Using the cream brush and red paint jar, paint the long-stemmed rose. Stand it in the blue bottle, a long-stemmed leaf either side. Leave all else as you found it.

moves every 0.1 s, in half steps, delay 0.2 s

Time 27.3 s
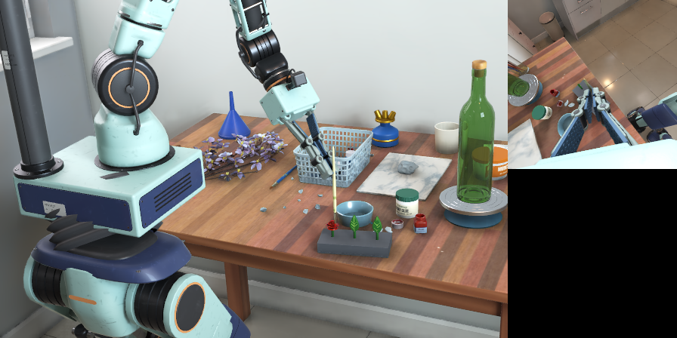C522 R526640592541578453425500434004e476505593

R484500524
R475500512
R470500497
R476500483
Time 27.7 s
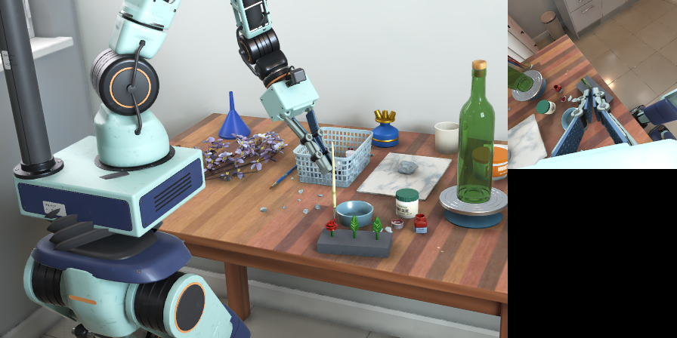C522 R524640598542578453425500434004e477507595

R488500475e495494485
R504500472
R516500476
R524500488
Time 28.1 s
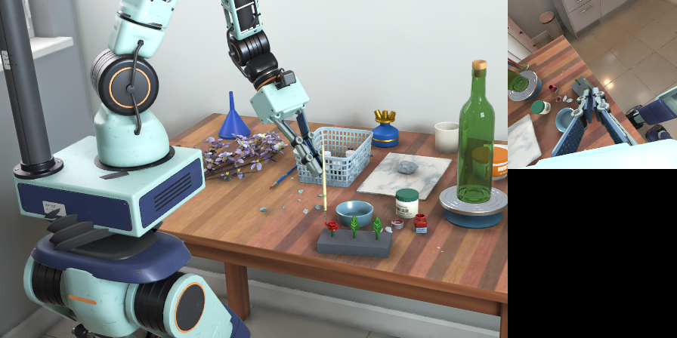C522 R520640594542578453425500434004e475505594

R530500503
R524500517
R513500527
R496500528
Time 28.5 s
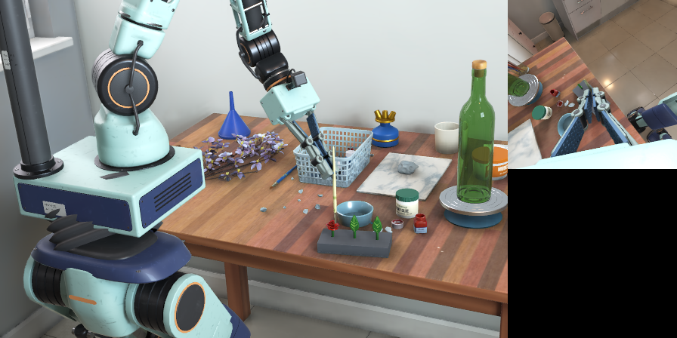C522 R526640592541578453425500434004e476506592

R484500522
R476500512
R470500499
R476500483
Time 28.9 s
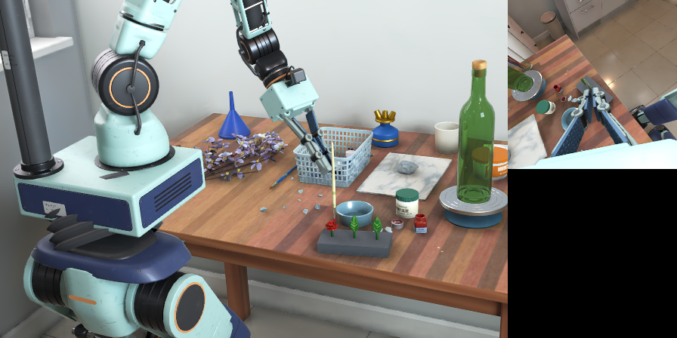C522 R524640598542578453425500434004e477507595

R487500473
R501500470
R516500476
R526500490
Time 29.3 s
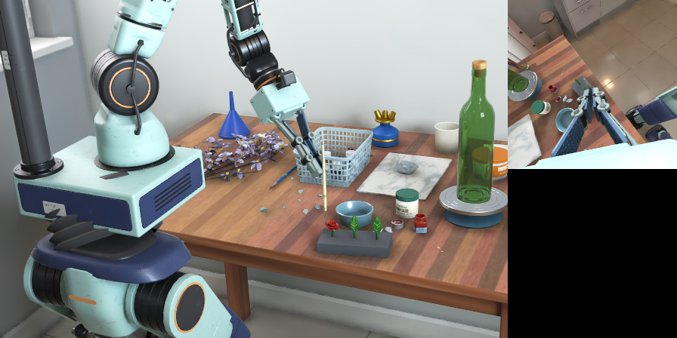C522 R520640594542578453425500434004e475505594

R530498503
R525494513
R519490519
R507478517
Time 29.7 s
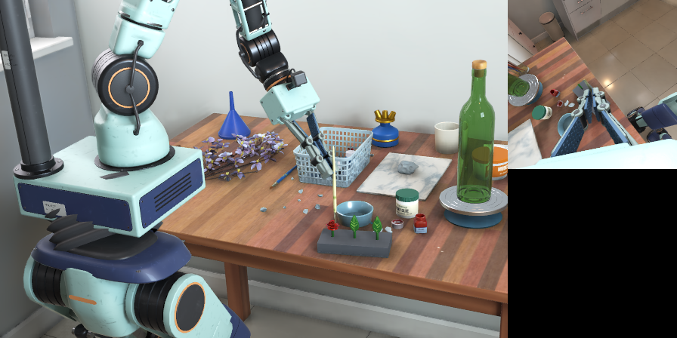C522 R526639592542578453425500434004e476506593

R502468512
R497464505
R498470501
R497482499
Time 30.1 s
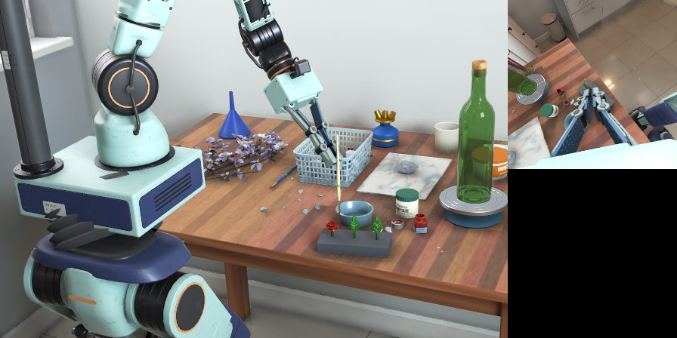C522 R527634596542578453425500434004e473504592

hold
R500500500
hold
R501500502
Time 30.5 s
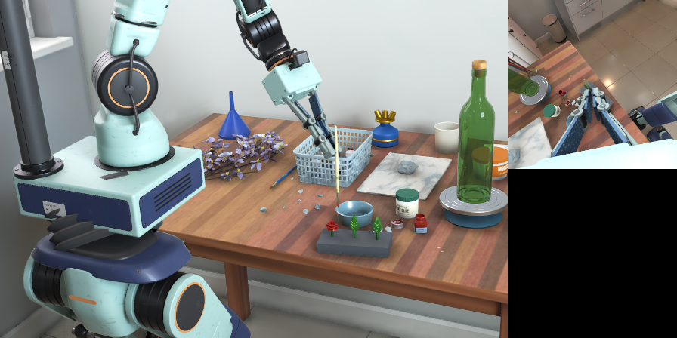C522 R527631595542578453425500434004e469502590

R499500511503502497500
R500498525506506494500
R501496548513510488500
R502494571519516481500
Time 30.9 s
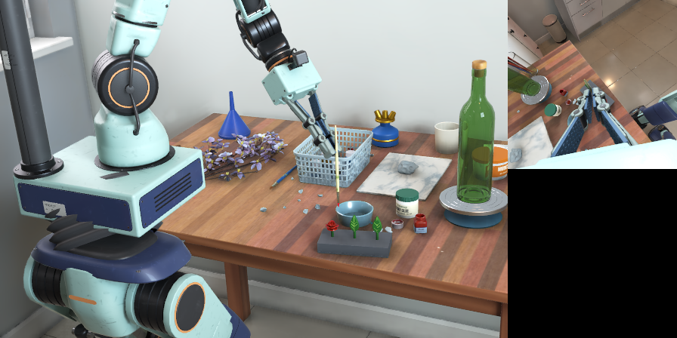C522 R527631597542578454424502435004e469502591

R500492592526520475500
R501492609531524471500e510512530
R501494615533526473500
R503494615536526474500
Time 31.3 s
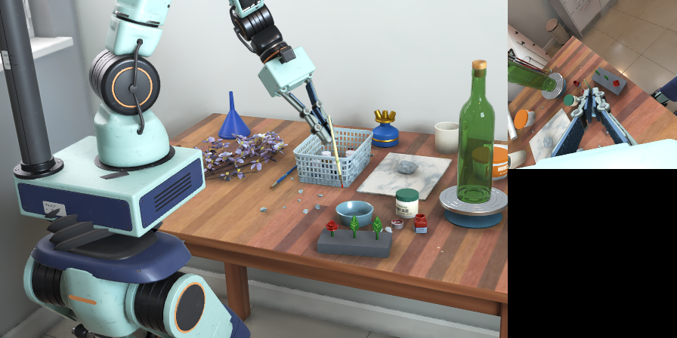C522 R527629614549578460418524448004e469503595

R502492617538526473500
R499494616538524473500
R499496616538524475500
R501496615539526477500
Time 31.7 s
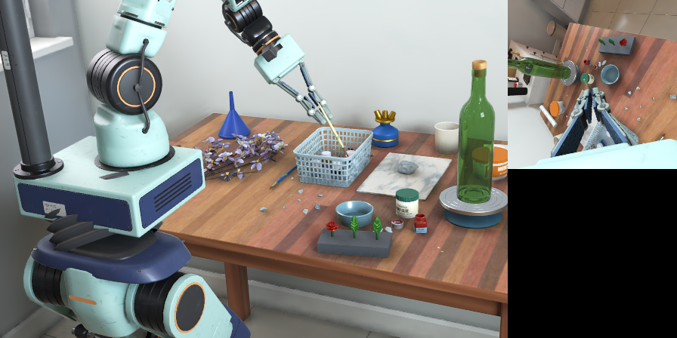C522 R527628640557576470418551475004e472507604

R501498615541526478500
R498502614541524478500
R497506614542524480500
R498512614543526482500e507546561
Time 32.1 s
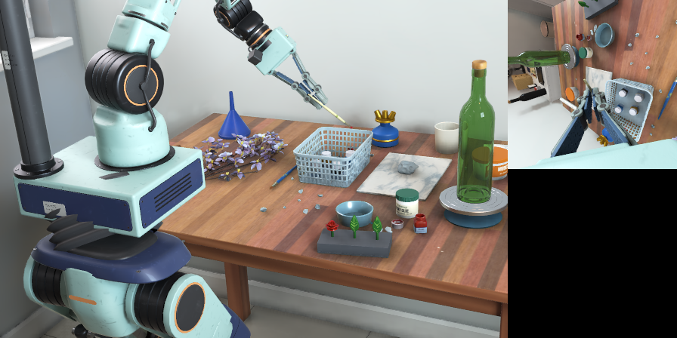C522 R527627666565574480426567509004e473513616

R498522612541524485500
R497534610542524487500
R498546606543524490500
R499556601544524492500
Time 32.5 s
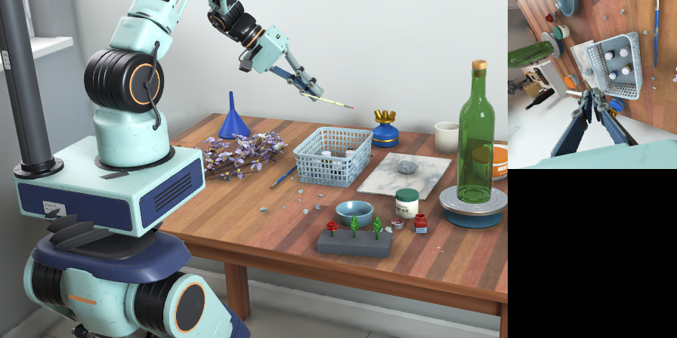C522 R526631691571570488440567544004e473523630

R500560599544522494500
R500562599544520494500
R502562598545520496500
R502562600545520496500
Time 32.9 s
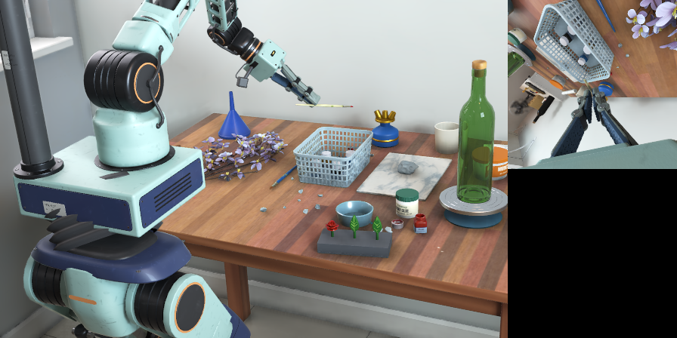C522 R525643713573569497455551573004e473538644

R503562596544518499500
R502566594544516499500
R503566589541516497500
R502566579537514499500
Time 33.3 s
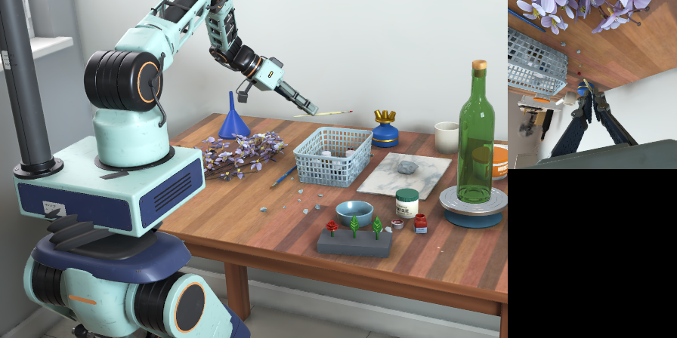C522 R526657734574567507470524592004e469558656

R503558556527508500500
R505550534516504499500
R504538518508500499500
R501530504
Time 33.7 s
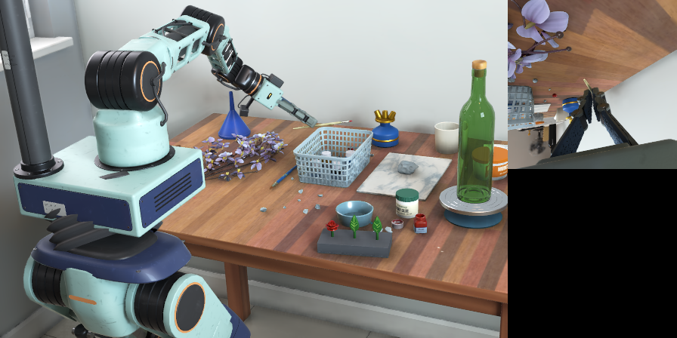C522 R526670749576564514480502598004e464582662

R500524500
R500520500500500500514
R500512500
hold
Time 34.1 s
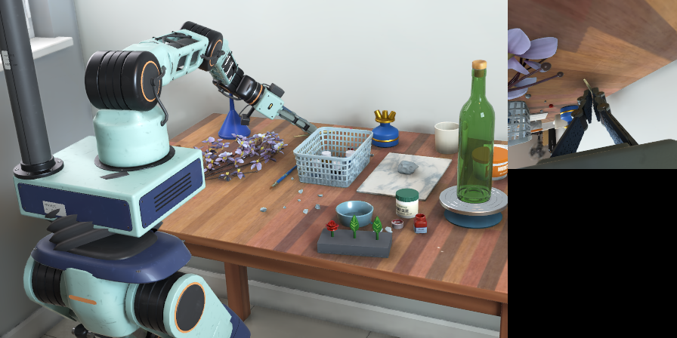C522 R526677750576563516480500598004e462591662

R500500500
hold
hold
hold
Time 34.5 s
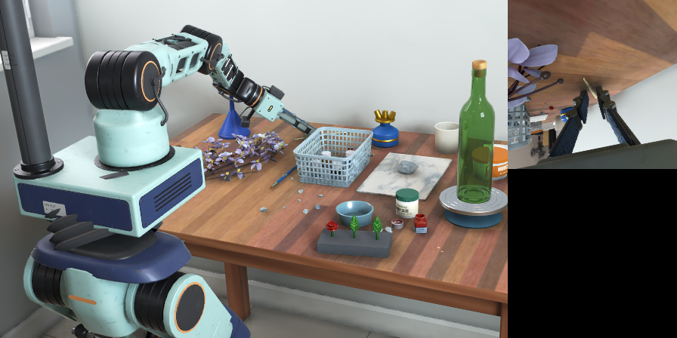C522 R526678750576563516480500598020e462593662

R493486498
R486472496
R481458492498498501500
R475454481492498502500
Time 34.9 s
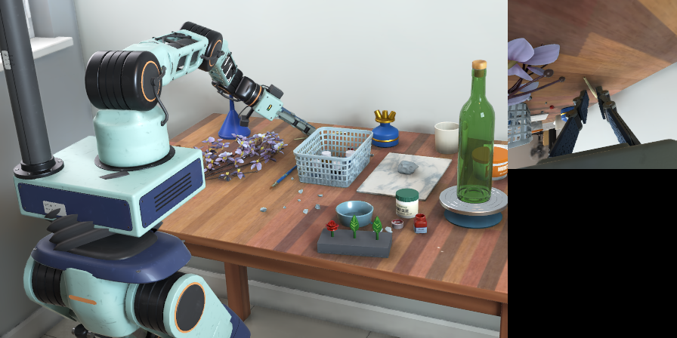C522 R525676750576563516480500598020e462591662

R475450455480494502500
R479452429468488504500
R483452407458484507500
R483454392451480509503
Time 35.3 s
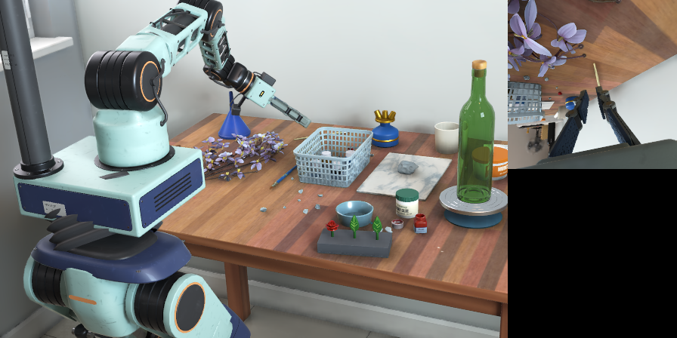C522 R520666743575565513475510596020e464575661

R485458385447478511500
R486460385447478513505
R486462385448478514500
R486466385448478514500
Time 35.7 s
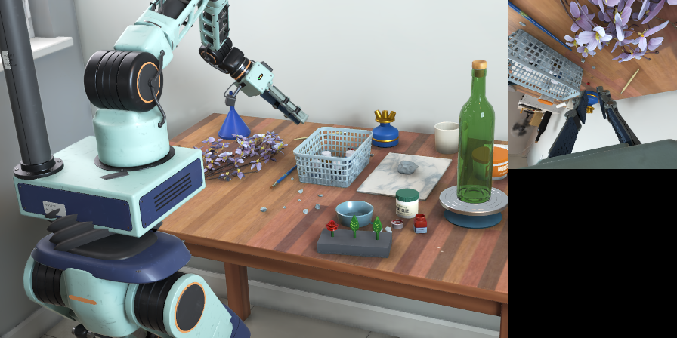C522 R516656720569572500459540582024e470552653

R490470383449476516500
R490474383449474518505
R495478380452474520500
R495486380452472520500
